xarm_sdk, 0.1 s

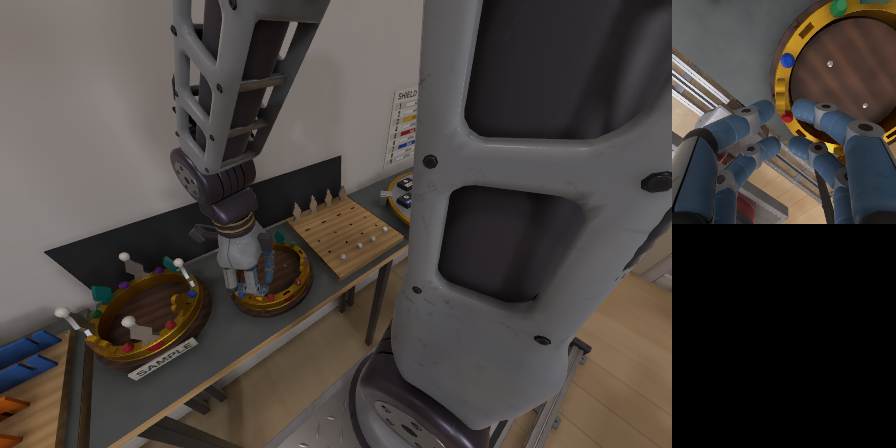R 616 101 96, 0 1 -100, 72 -69 -1, 14, tips 18 -15 146, 18 15 146, -18 11 146, -18 -11 146. Camera 301 139 487, 60 -46 -65, -61 -79 0
arm.set_servo_cartesian([616.2, 101.3, 96.4, -179.5, -0.4, 46.1])
arm.set_gripper_position(95)
arm.move_thumb(18.4, -15.1, 146.3)
arm.move_index(18.4, 15.0, 146.3)
arm.move_middle(-18.4, 11.3, 145.8)
arm.move_ring(-18.4, -11.1, 145.8)

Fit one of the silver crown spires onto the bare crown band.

arm.set_servo_cartesian([640.5, 80.5, 110.7, -179.5, 0.3, 56.2])
arm.set_gripper_position(109)
arm.move_thumb(18.4, -15.9, 146.6)
arm.move_index(18.4, 16.6, 146.5)
arm.move_middle(-18.4, 15.9, 146.8)
arm.move_ring(-18.4, -15.5, 146.9)
